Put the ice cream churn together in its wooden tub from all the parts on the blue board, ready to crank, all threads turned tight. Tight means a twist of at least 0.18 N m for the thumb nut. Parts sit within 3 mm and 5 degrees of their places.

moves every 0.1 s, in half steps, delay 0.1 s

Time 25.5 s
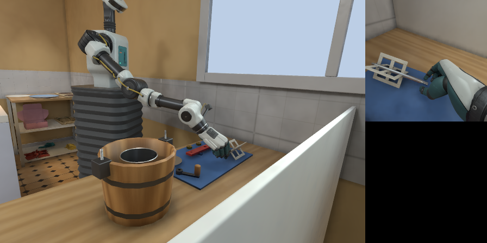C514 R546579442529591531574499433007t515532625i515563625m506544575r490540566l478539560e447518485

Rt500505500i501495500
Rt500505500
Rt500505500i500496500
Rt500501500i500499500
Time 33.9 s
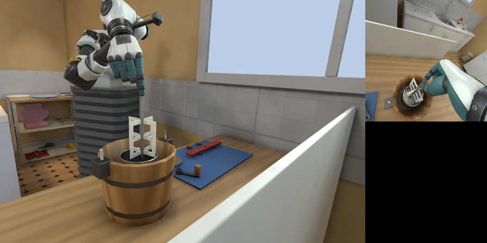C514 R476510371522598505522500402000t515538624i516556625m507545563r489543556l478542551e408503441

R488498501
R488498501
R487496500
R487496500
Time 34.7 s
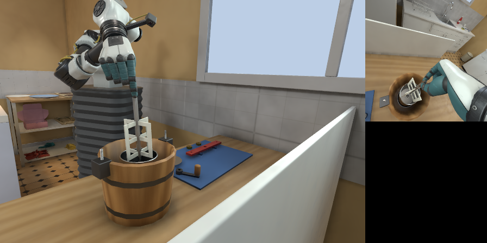C514 R472511370522597505522500402000t515538624i516556625m507545563r489543556l478542551e401502439

R487496500
R487496500
R487496500
R487496500
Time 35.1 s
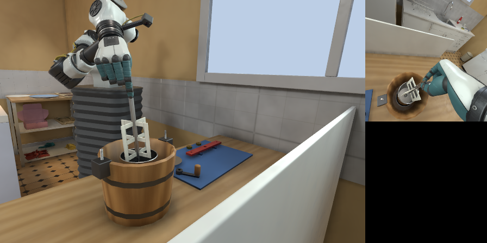C514 R469511370522597505522500402000t515538624i516556625m507545563r489543556l478542551e397501438

R487496500
R487496500
R487498500
R490498502
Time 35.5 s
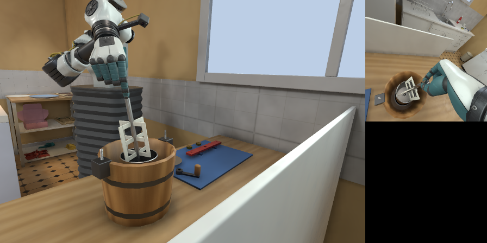C514 R467512369522598505522500402000t515538624i516556625m507545563r489543556l478542551e393500437

R493500501
R497504503
R500506504
R502506505
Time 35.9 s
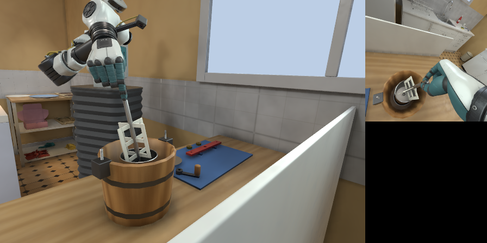C514 R466513369522597505522500402000t515538624i516556625m507545563r489543556l478542551e390499436

R503504503
hold
hold
hold
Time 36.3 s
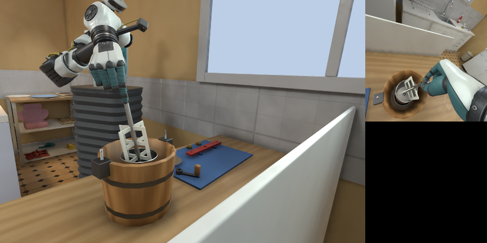C514 R467514369522597505522500402000t515538624i516556625m507545563r489543556l478542551e391500437

R502502505
R506510507
R511522509
R514530508
R517538510
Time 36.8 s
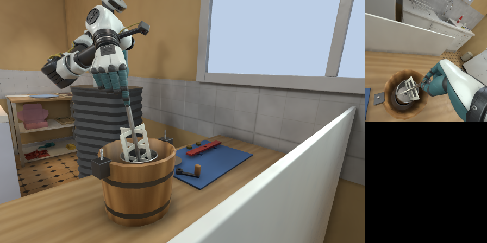C514 R468517370522597505522500402000t515538624i516556625m507545563r489543556l478542551e392502438

R519540511
R520542514t502513496i503485494
R520542514
R513542510
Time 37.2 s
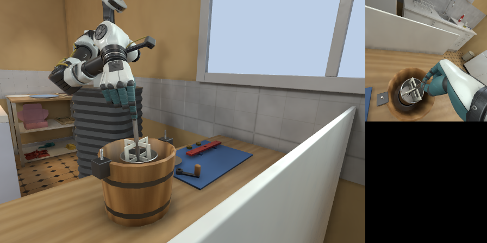C514 R473527372522597505522500402000t515538624i517556625m507545563r489543556l478542551e397509442

R506536505
R499528502
R498522504
R498514504
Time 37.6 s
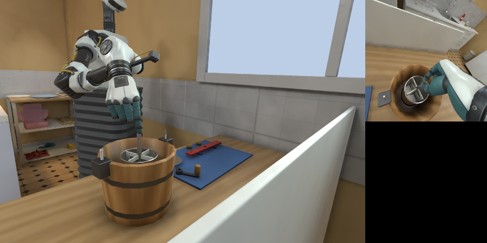C514 R474535372522598505522500402000t515538625i517556625m507545563r489543556l478542551e398512444

R498510504
R498506504
R498506504
hold
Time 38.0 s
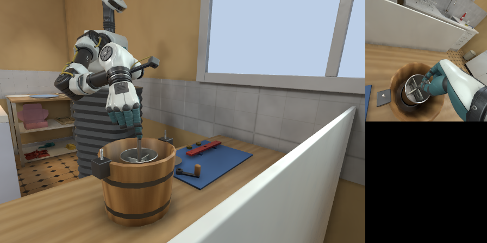C514 R474538372522597505522500402000t515538625i517556625m507545563r489543556l478542551e397513445

hold
hold
Rt501507498i500493498
Rt500501500i500499500
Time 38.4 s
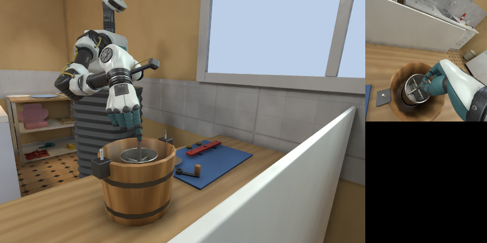C514 R474539372522597505522500402000t515538625i517556625m507545563r489543556l478542551e397513445

Rt500498500i500502500
R498494504t500496500i500504500
R499486502t500489499i499510499m500500502r500499502l500499501
R498474504t500479499i499521499m500497504r501497503l501498505
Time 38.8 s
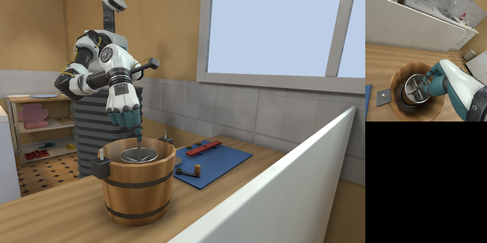C514 R474539372522597505522500402003t515535625i517559626m507545563r489543556l478542551e397513445

R500458513498498499500t500483500i499516500m500500505r500498506l500499504
R503448528498496499500t500490500m500500506r500499504l501498504
R508462565498492499500m500500506l501499504
R514488599498490499500m500500505r500500502l501500504
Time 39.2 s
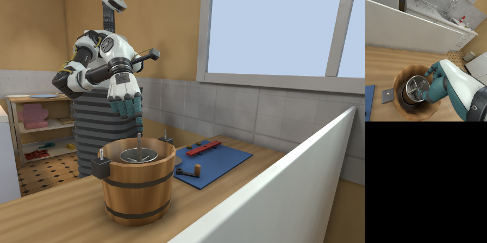C514 R475530378522597504524499403029t515517624i516577625m507544570r490540562l479539556e394512443

R516520619498488499500i499500500m500500504r500500502
R517540622501486498500r500500502l500500502
R520556617502486496500r500500502
R522566611504486495500r500500502
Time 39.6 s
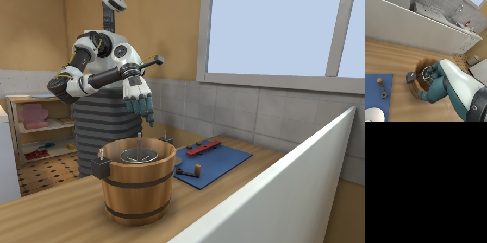C514 R478536399523597505532498405029t515516624i515577625m507544574r490540564l479539559e389517447

R525574604504488495500r500500502
R527576600504488495500
R529580597505488494500
R528580592505488494500
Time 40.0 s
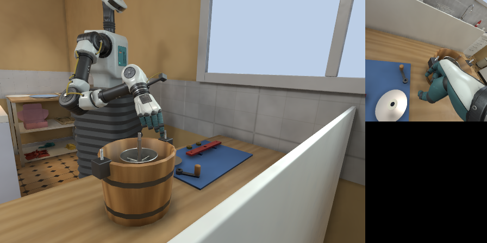C514 R484551419525596510540499408029t515516624i515577625m507544574r490540566l478539560e390532461

R527576585505488494500
R523566574504490495500
R518550557502492496500
R511534538502494496500
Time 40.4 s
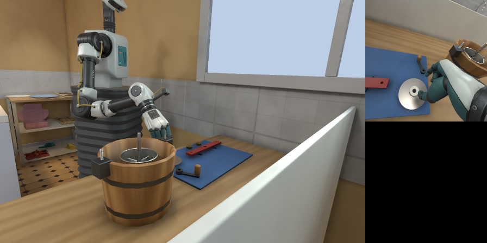C514 R489566435528595515547500411029t515516624i515577625m507544574r490540566l478539560e392543479

R506516520
hold
R501498503
hold
hold
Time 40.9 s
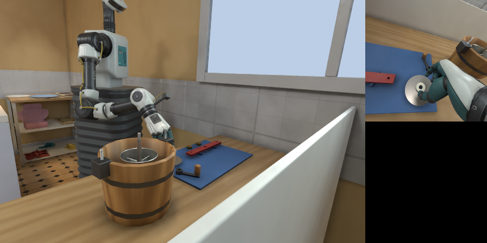C514 R491570439529594516548500412029t515516624i515577625m507544574r490540566l478539560e393545485

hold
hold
hold
R502498501
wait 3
R498506504
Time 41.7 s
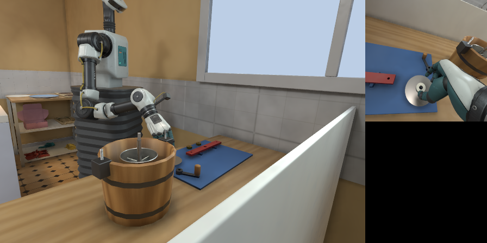C514 R491570439529594516548500412029t515516624i515577625m507544574r490540566l478539560e393545485

R498516504
R499530502
R499536502
R499538502
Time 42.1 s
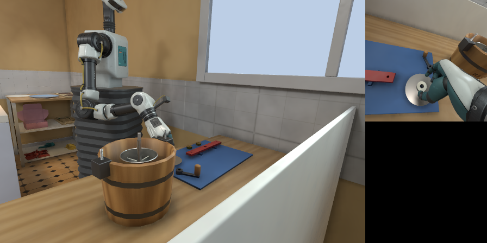C514 R491574439529594516548500412029t515516624i515577625m507544574r490540566l478539560e393546486

R499532502
R499526502
R499518502
R501508503
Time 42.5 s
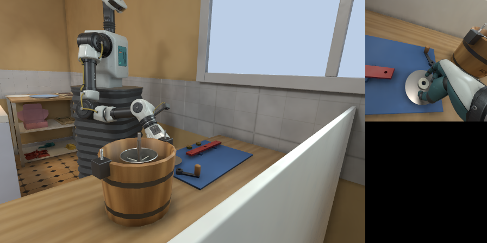C514 R491581439529594516548500412029t515516624i515577625m507544574r490540566l478539560e392546488

hold
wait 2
R499496502t500505500i500495500
hold
Rt500505500i500495500
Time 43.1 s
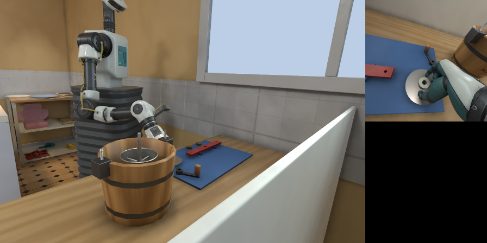C514 R491582439529594516548500412028t515517624i515576625m507544574r490540566l478539560e392546488

Rt500504500i500495500
Rt500504500i500495500
Rt500504500i500495500
Rt500504500i500499500
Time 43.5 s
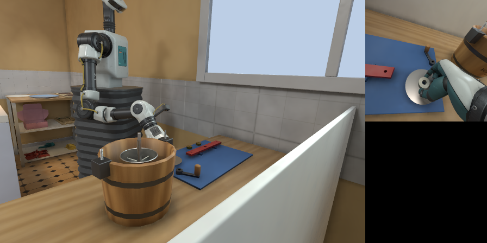C514 R491582439529594516548500412019t515523624i515570626m507544574r490540566l478539560e392546488

Rt500501500i500497500
Rt501508498i502490498m500500499r500500499l500500499
Rt502516496i503482495m500500497r500500497l501500497
Rt502521494i503478493
Rm500500497r500500497l501501497
R501490503t502522494i503478493m500500497r500500497l501501497
R501480503m500500497
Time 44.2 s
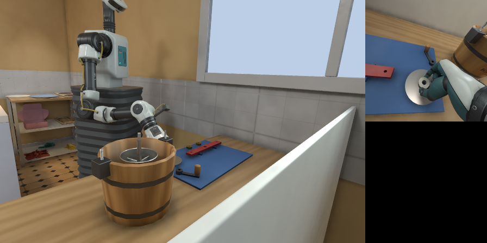C514 R491582439529594516548500412016t515525624i515567625m507544571r490540563l479539557e392546488

R499462497500502500500m500500497r500500497l500500498
R497444492500504500500
R495420478500508500500m500500497r500501497l500500498
R491402463500514500500
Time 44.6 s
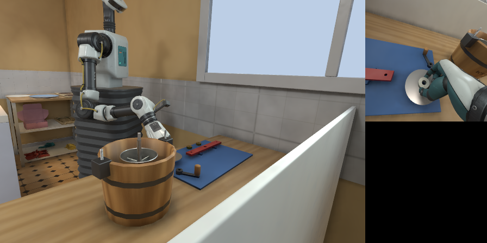C514 R490574438529594515547500411016t515525624i515567625m507544567r490540559l479540554e393545484

R487388450498518499500m500500497l500501498
R486386443498518499500
R485386436498518499500m500501498r500501499l500501499
R483388431498518499500
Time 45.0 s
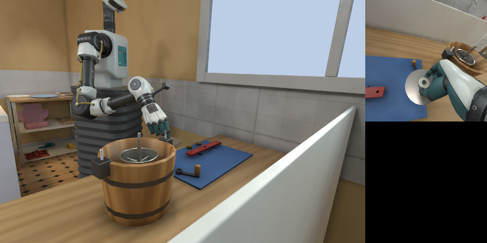C514 R488553427532594511536499407016t515525624i515567625m507544564r490541557l478541552e394538469

R481392426498520499500
R479400420498522499500r499501499l500501499
R478414413498522499500
R475430401497524501500
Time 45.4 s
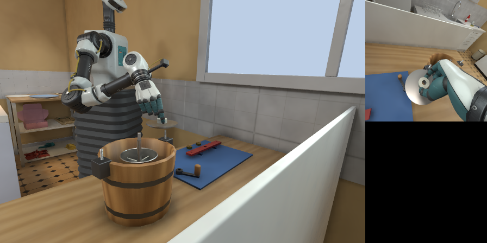C514 R484534413533594506524498403016t515525624i515567625m507545563r490542556l478541551e394528457

R471448390497528501500
R468464382499530502500
R471486390502528501500
R474506398502528501500
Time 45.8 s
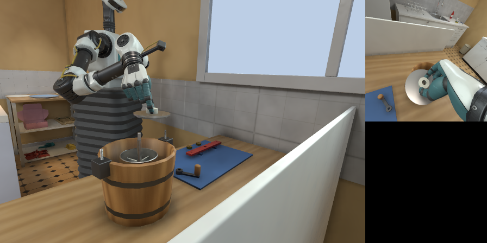C514 R478523387533594499503498400016t515525624i515567625m507545563r490542556l478542551e396514445

R479522425502524501500
R488528455500516500500
R494524480500510500500
R498510495
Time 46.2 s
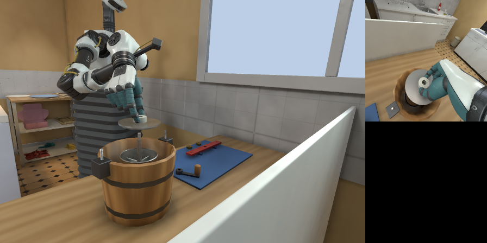C514 R474528373533594496489500401016t515525624i515567625m507545563r490542556l478542551e400514445

hold
hold
hold
hold
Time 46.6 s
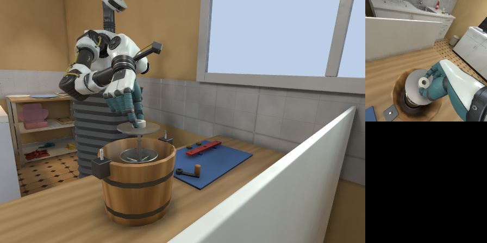C514 R474529372533594496487500401016t515525624i515567625m507545563r490542556l478542551e401514446

hold
R498500504501500498500
R498502504
R498506504
R498506504
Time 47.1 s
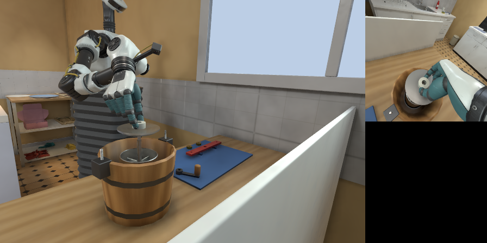C514 R474530372533594496487500401016t515525624i515567625m507545563r490542556l478542551e400514446

R498508504498500499500
R498506504
R498508504
R499508502
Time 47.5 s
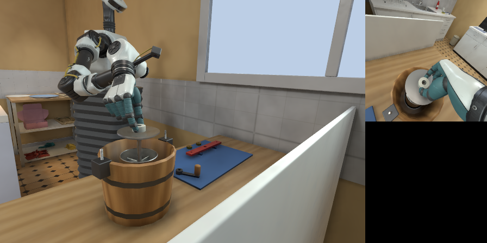C514 R474532372533594495487500401016t515525624i515567625m507545563r490542556l478542551e399515446

R499508502
R500506504
R500506504
R498508504
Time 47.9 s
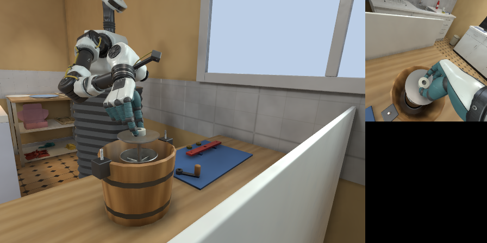C514 R474535372533594495487500401016t515525624i515567625m507545563r490542556l478542551e399516447

R498508504
R498508504
R499506502
R497506501
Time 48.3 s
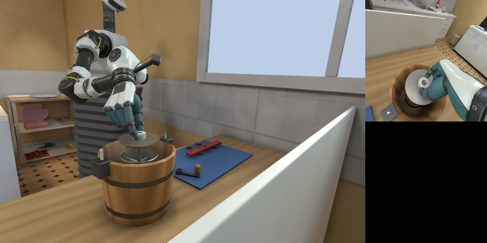C514 R474537373533594495487500401016t515525624i515567625m507545563r490542556l478542551e399517447

R498508504
R498508504t503522493i503479493r500501500
R498508504
R497506501
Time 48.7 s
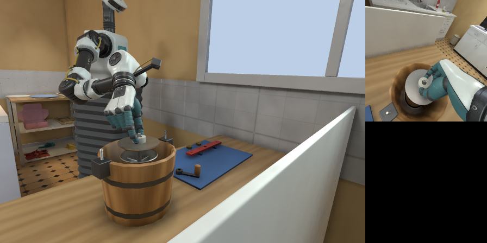C514 R474540372533594495487500401016t516525624i515567625m507545563r490543556l478542551e399518448

R498506504
R498506504
R498508504
R499508502
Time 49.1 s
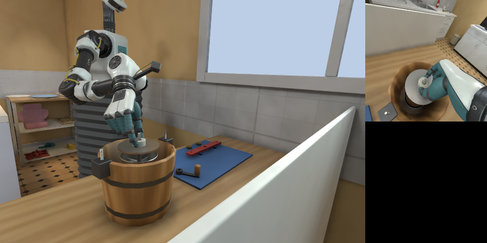C514 R474543372533594495487500401016t516526624i515567625m507545563r490543556l478542551e398519449

R499508502
R498506504
R498508504
R498508504
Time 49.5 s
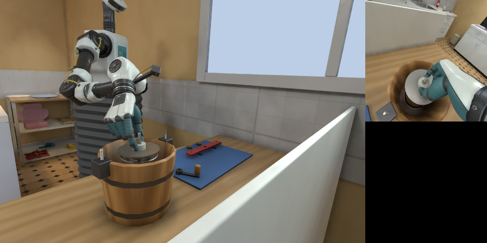C514 R474545372533594495487500401016t516526624i515567625m507545563r490543556l478542551e398519449

R498508504
R497506501
R497504501
hold
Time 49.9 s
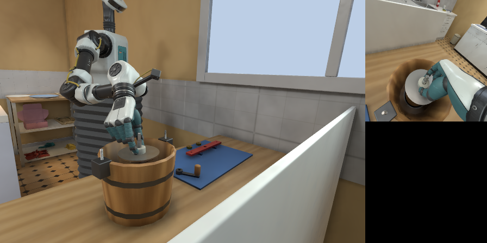C514 R474547372533594495487500401016t516526624i515567625m507545563r490543556l478542551e398520450

R499498502
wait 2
R498496504
hold
Rt501520494i502481494
Rt501516496i502487497
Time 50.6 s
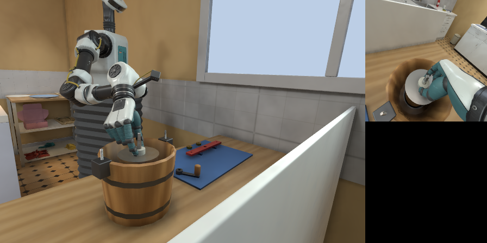C514 R474548372534594495487500401016t516525624i515567625m507545563r490543556l478542551e398520450

Rt500499501i500506502m500499503r500500501l500500501
Rt499478502i499522502m499499506r500498503l501499503
R499498502t499469500i499533498r500498506
Rt499468498i500529497m500500506r500498508l501498507
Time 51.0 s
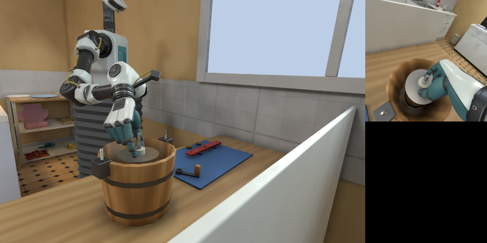C514 R473548372534594495487499401034t516514626i514581628m506544567r490542558l478541552e398520450

Ri501517497m500500506l500499504
Rt500490497i501507498r500500504
Rt500496499l500500502
Rr500500501
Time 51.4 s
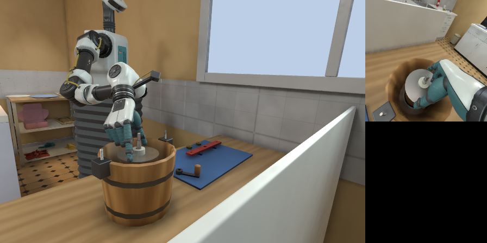C514 R474548372533594495487500401071t515488623i515603625m506544574r490540566l478540558e398520450

Rt500506502i500497501l501499502
R499486502t500517501i500488501
R499476502t500511501
R499454502t500510498i500490496
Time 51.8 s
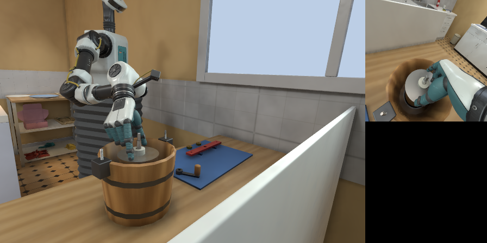C514 R474546372533594495487500401052t515501625i515592626m506544574r490540566l479539559e398520450

R500436504t500507494i500491489
R516424523499490502500t501512487i501489483
R539428549497478507500t501511484i501492486
R559452577496470509500t499504491i500497493
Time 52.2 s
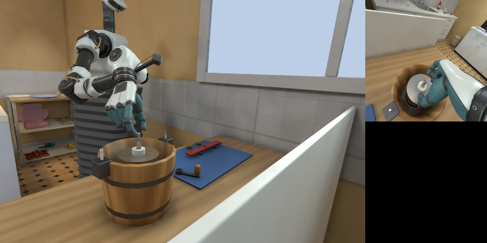C514 R476535375533594496492499400035t516512615i516579612m506544574r490540566l479539560e399517448

R570482598496466509500t499501497i499501500
R572506607499466508500t500504499i500497499m500500499r500500499l500500499
R569520608500470509500t500501499i500499499m500499500r500500499l500501500
R565528609501472507500t501504499i501496499m500500499l500500499
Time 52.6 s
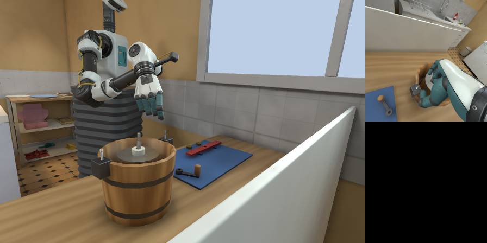C514 R490533394527596501514497401029t515516609i516577608m506544574r490540566l479539559e409522455

R563534608502474505500t501500498i500501500m500500501r500500501l500500501
R561540607504474506500
R559544606504474506500t500499499
R558548605505474504500
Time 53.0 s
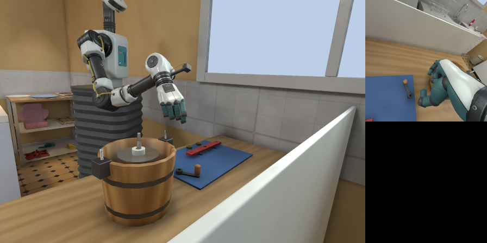C514 R503541415521597507532500405028t517517607i516577608m506544574r490540566l479539560e420530469

R556550604505474502500
R557552603504474502500
R556554604504476502500
R553554605504476502500
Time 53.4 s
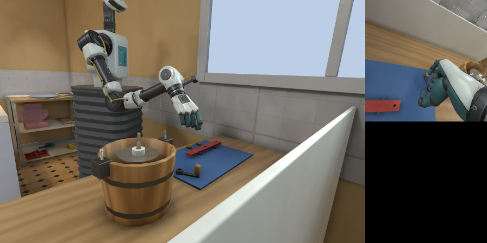C514 R515552436517598514549504413029t516517607i516577608m506544574r490540566l479539560e428534485

R551554605503476499500
R548556607502474496500
R544556606502476495500
R538552601501478492500
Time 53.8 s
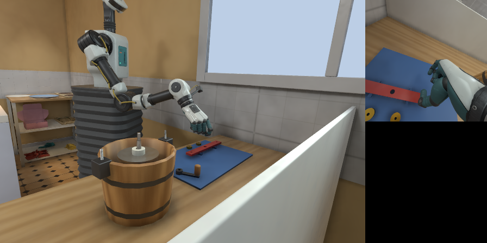C514 R526564457515597518564505423029t516517607i516577608m506544574r490540566l479539560e432536500

R531548591500480491500
R522538572500484491500
R514524550499488493500
R506512529500494496500
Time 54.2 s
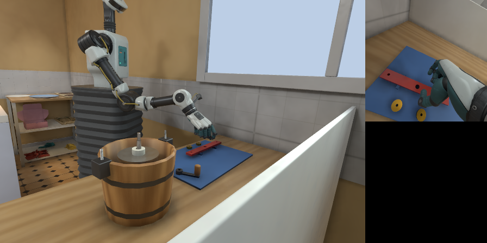C514 R532573474517596520573501432029t516517607i516577608m506544574r490540566l479539560e433537512

hold
hold
hold
R499506502
R499518502
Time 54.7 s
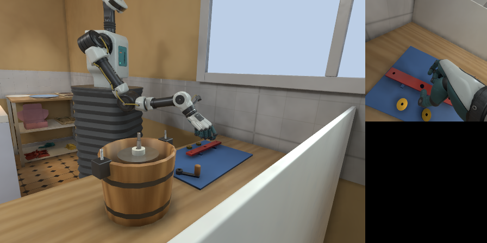C514 R533574476518596520574500433029t516517607i516577608m506544574r490540566l479539560e432537514

R499530502
R497536501
R497538501
R499534502
